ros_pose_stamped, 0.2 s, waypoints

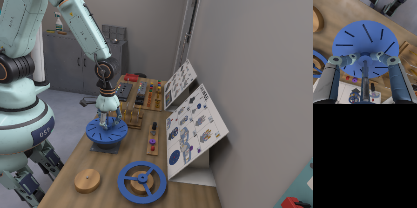R 385 -16 108, 0 -1 -100, -1 100 -1, 27, tips 0 -21 145, 18 12 146, -19 12 146. Base. Camera 607 -606 569, -4 88 -47, 98 12 14
pose: {position: {x: 0.3846, y: -0.0159, z: 0.1075}, orientation: {x: 0.006, y: -1.000, z: 0.003, w: 0.001}}
gripper: {position: 0.0274}
thumb: {thumb_x: 0.0000, thumb_y: -0.0207, thumb_z: 0.1455}
index: {index_x: 0.0184, index_y: 0.0122, index_z: 0.1457}
middle: {middle_x: -0.0190, middle_y: 0.0118, middle_z: 0.1458}
base: {forward: 0.0000, left: 0.0000, turn_left: 0.000}

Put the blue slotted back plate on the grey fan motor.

pose: {position: {x: 0.3847, y: -0.0157, z: 0.0998}, orientation: {x: 0.000, y: -1.000, z: 0.000, w: 0.000}}
gripper: {position: 0.0135}
thumb: {thumb_x: -0.0010, thumb_y: 0.0013, thumb_z: 0.1335}
index: {index_x: -0.0134, index_y: -0.0037, index_z: 0.1237}
middle: {middle_x: 0.0130, middle_y: -0.0059, middle_z: 0.1228}
base: {forward: 0.0004, left: 0.0001, turn_left: 0.000}
